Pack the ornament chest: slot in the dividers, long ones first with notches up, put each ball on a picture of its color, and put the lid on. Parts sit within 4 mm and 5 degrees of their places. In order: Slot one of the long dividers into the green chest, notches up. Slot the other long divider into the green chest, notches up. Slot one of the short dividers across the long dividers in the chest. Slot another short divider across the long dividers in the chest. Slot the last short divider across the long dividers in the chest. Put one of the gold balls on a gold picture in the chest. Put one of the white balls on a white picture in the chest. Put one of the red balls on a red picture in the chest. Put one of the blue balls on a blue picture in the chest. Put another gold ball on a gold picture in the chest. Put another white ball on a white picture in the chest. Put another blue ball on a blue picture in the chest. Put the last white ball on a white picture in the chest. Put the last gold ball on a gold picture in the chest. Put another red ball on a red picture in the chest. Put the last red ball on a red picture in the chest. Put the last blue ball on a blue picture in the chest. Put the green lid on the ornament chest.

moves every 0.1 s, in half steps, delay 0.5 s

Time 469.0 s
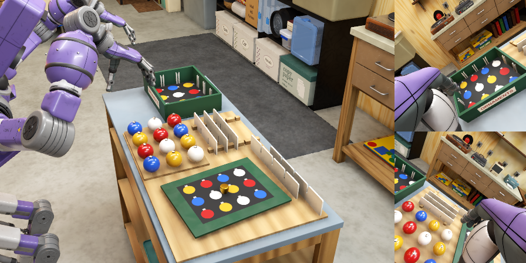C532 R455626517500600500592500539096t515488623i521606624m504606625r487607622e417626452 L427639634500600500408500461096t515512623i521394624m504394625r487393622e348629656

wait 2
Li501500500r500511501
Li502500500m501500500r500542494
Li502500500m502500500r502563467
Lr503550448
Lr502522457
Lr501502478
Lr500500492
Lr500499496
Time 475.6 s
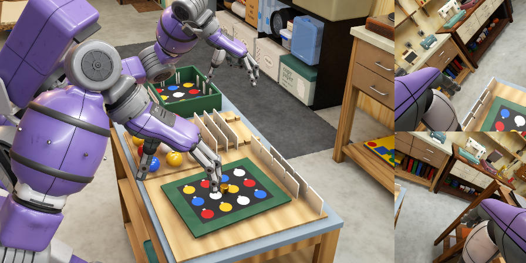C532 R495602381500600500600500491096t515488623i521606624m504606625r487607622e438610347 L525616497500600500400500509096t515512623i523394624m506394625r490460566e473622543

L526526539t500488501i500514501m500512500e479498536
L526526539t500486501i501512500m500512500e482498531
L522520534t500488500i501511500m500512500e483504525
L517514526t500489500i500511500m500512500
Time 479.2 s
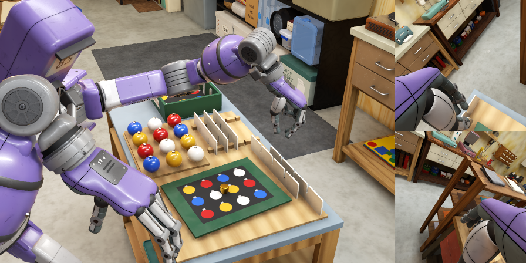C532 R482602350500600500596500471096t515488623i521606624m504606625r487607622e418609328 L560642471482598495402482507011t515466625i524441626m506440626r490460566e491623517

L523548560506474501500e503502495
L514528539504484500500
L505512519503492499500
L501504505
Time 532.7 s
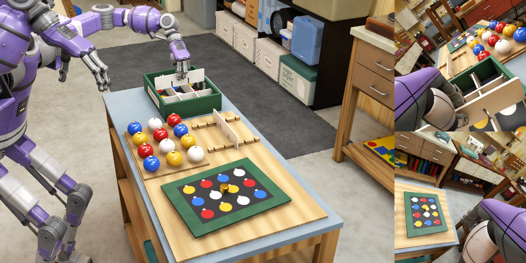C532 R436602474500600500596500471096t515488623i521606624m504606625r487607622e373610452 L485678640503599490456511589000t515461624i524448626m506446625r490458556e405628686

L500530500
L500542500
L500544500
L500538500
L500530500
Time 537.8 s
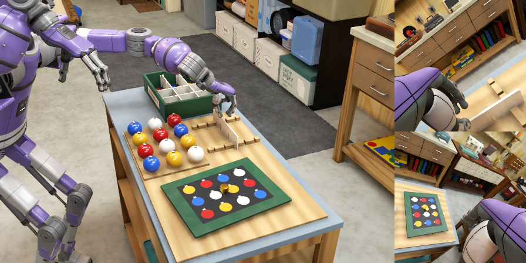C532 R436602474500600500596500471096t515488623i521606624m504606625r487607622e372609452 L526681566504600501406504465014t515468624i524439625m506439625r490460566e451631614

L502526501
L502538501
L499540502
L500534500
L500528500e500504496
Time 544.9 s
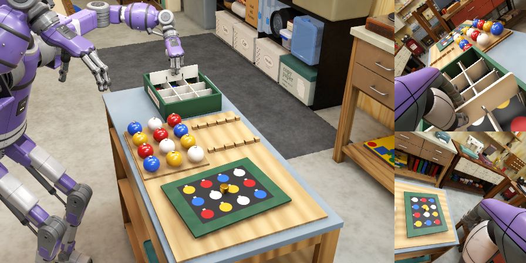C532 R436602474500600500596500471096t515488623i521606624m504606625r487607622e372609452 L478679657502600494466506594000t515460624i524446625m506446625r490457556e399626689

L500544500
L500538500
L500530500
L500518500
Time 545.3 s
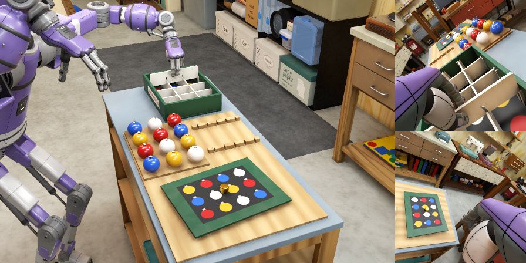C532 R436602474500600500596500471096t515488623i521606624m504606625r487607622e372609452 L478683657502600494466506594000t515460624i524446625m506446625r490457556e400626689

L500510500
hold
L500502500
hold
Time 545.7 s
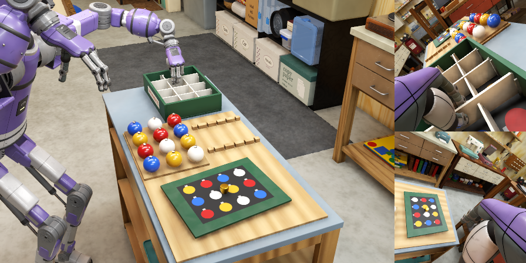C532 R436602474500600500596500471096t515488623i521606624m504606625r487607622e372609452 L478690657502600494466506594000t515460624i524446625m506446625r490457556e401627688

hold
L500500500t500495498i500503499m500503498
Lt501500500i500500501m500501500
Lt500501500i500499500m500499500
L500500500t500501500i500498500m500498500
Lt500502500i500497499m500497500
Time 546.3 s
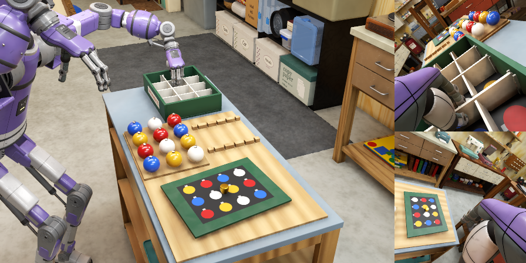C532 R436602474500600500596500471096t515488623i521606624m504606625r487607622e372609452 L478692657502600494466506594000t515460624i523446625m506446625r490457556e401628688

Lt500502500i500497500m500497500
Lt500504500i500496500m500495500r500501504
L500492500t500504500i500496500r500503506
L500476500i500497500m500497500r500503507
L500460500t500502500r500501506
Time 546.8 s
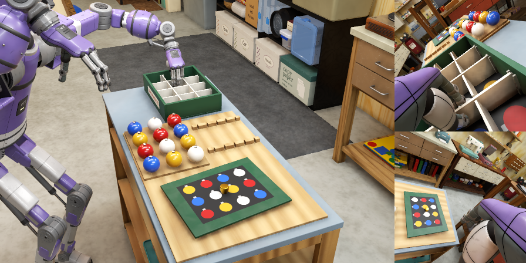C532 R436602474500600500596500471096t515488623i521606624m504606625r487607622e372609452 L478692657502600494466506594003t515463624i524444625m506444625r490457556e401628688

L500446500
L500438500
L500442500r500500501
L500452500r500500501
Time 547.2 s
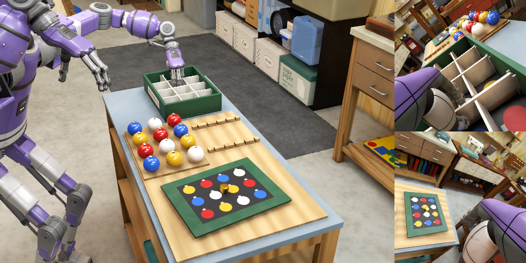C532 R436602474500600500596500471096t515488623i521606624m504606625r487607622e372609452 L478690657502600494466506594012t515467624i524439625m506439625r490459560e401627688

L500462500
L500476500
L500488500
L500498500
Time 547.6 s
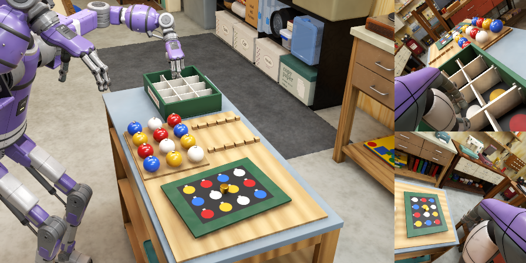C532 R436602474500600500596500471096t515488623i521606624m504606625r487607622e372609452 L478679657503600494466506594014t515468624i524438625m506439625r490460565e399626689

hold
hold
hold
hold
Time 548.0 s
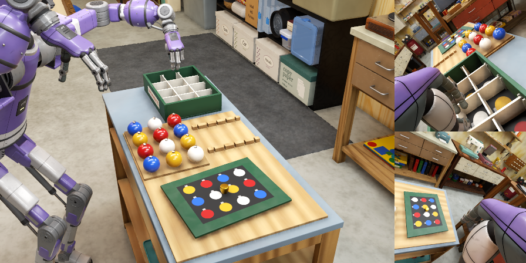C532 R436602474500600500596500471096t515488623i521606624m504606625r487607622e372609452 L478672657502600494466506594014t515468624i524438625m506439625r490460566e399625689

Lt500503501i500495502m500502499
Lt499515503i498482504m499511489
Lt499530502i495468502m499518471
Lt500537498i495465497m499514461
Lt501529496i494475495m501506467
Li496488496
Li497496498m501501493
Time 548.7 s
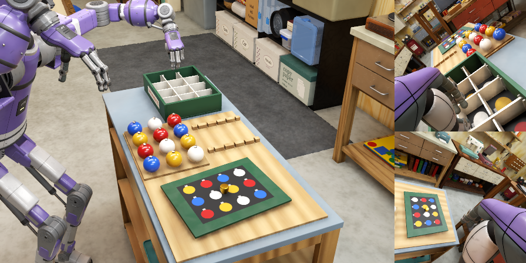C532 R436602474500600500596500471096t515488623i521606624m504606625r487607622e372609452 L478672657502600494466506594021t515473626i524431628m506443622r490460566e399625689

Lm500499495
hold
L497500489t500491501i500511502m500499498
L492500467501502498500t500486501i500516500
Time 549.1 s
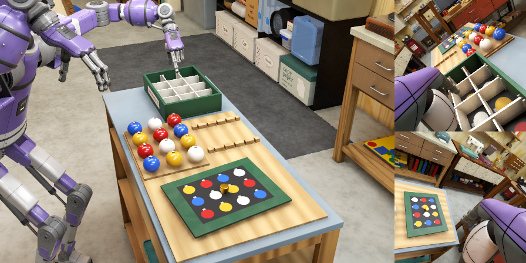C532 R436602474500600500596500471096t515488623i521606624m504606625r487607622e372609452 L478672657502600494466506594069t515510624i517396624m506457579r490460566e399625689

L485500442499506497500t500486499i500516495
L481500426500510496500t500489494i500513488
L478500415501512494500t500489487i501512484
L477500410501512494500t501489485i501510489
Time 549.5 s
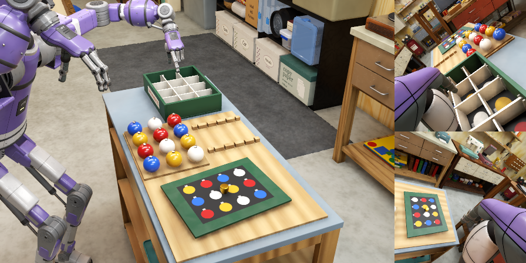C532 R436602474500600500596500471096t515488623i521606624m504606625r487607622e372609452 L478672655503600494466506594062t515506624i515402625m506456574r490460566e399625689

L475500409500512496500t501490488i501510495
L474500410500512496500t501488494i501509499
L477498414500512493500i502512500
L476500411500512493500t501489500i501505500
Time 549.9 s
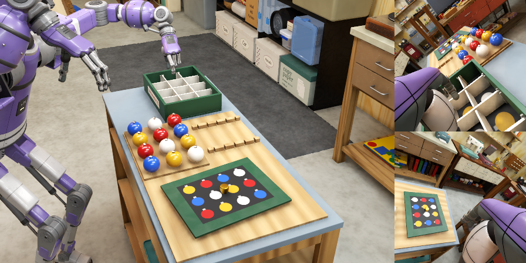C532 R436602474500600500596500471096t515488623i521606624m504606625r487607622e372609452 L474672642505600495472506596038t516491618i516420613m506456574r490460566e398625689

L477500410500512496500t501493500i501505500
L477500410500512496500t501495500i500503500
L478500412500512493500t500502499i500502499e541508482
L476500411500512493500t499502498i500505498m500500498r500500499e544504477
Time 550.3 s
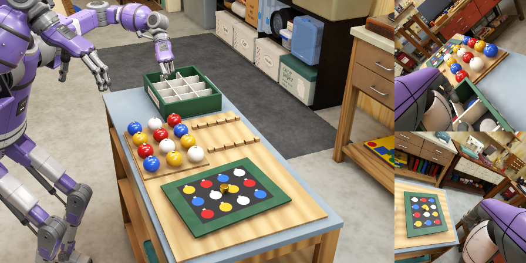C532 R436602474500600500596500471096t515488623i521606624m504606625r487607622e372609452 L469672623509599495481507598018t517477607i517433608m506456574r490460566e401626688

L477498410501512494500t500499500i500501500m500501500r500500501
L476500411500512496500t500497501m500500501r500500501
L478500412500512496500t500496501m500500501
L476500411500512493500t500499499i500502499r500500499
